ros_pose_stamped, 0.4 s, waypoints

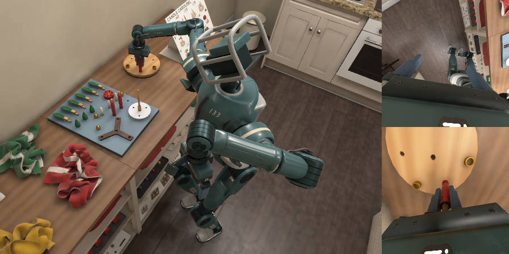R 179 -653 84, 0 0 -100, -81 59 0, 19. L 333 303 449, 0 0 -100, 0 -100 0, 110. Base. Camera 581 668 1232, -32 -54 -78, -90 43 8
right_pose: {position: {x: 0.1790, y: -0.6532, z: 0.0837}, orientation: {x: 0.455, y: -0.891, z: 0.001, w: 0.001}}
right_gripper: {position: 0.0191}
left_pose: {position: {x: 0.3331, y: 0.3032, z: 0.4487}, orientation: {x: -1.000, y: 0.000, z: 0.000, w: 0.000}}
left_gripper: {position: 0.1100}
base: {forward: 0.0000, left: 0.0000, turn_left: 0.000}

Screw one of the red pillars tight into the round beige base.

right_pose: {position: {x: 0.1790, y: -0.6532, z: 0.0816}, orientation: {x: 0.359, y: -0.933, z: 0.001, w: 0.001}}
right_gripper: {position: 0.0001}
left_pose: {position: {x: 0.3333, y: 0.3033, z: 0.4484}, orientation: {x: -1.000, y: 0.000, z: 0.000, w: 0.000}}
base: {forward: -0.0002, left: 0.0000, turn_left: 0.000}
